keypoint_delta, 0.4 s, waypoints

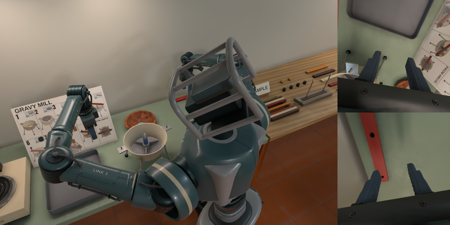R 79 826 1172, -1 100 0, 47 0 -88, 50. L -356 703 702, 0 100 0, -51 0 86, 47. Base. Camera 925, -3 65 76, 100 4 0

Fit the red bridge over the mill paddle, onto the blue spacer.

R529518557504499504494500499 L500501500500499500500499500 B500500500
